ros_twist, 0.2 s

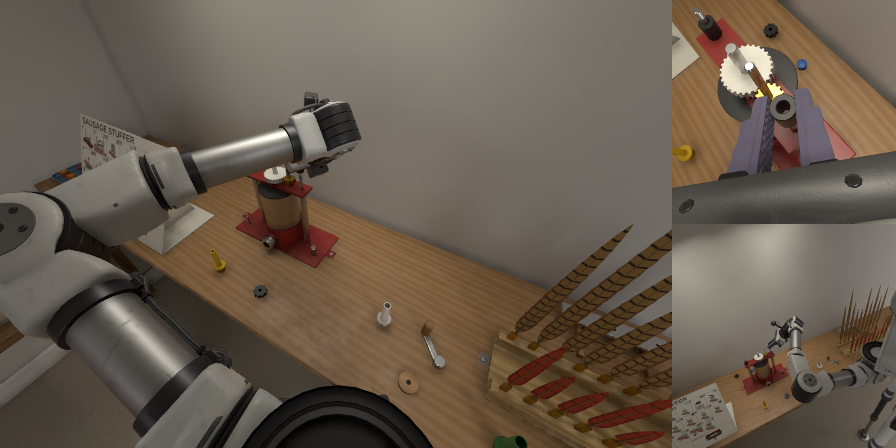R 783 90 278, 64 37 -67, 50 -86 1, 18. Base. Camera 251 1 616, 71 1 -70, 1 -100 0

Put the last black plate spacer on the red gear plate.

twist: {linear: {x: -0.002, y: 0.002, z: -0.036}, angular: {x: 0.00, y: 0.00, z: 0.00}}
gripper: {position: 0.000}
cmd_vel: {linear: {x: 0.000, y: 0.000}, angular: {z: 0.00}}
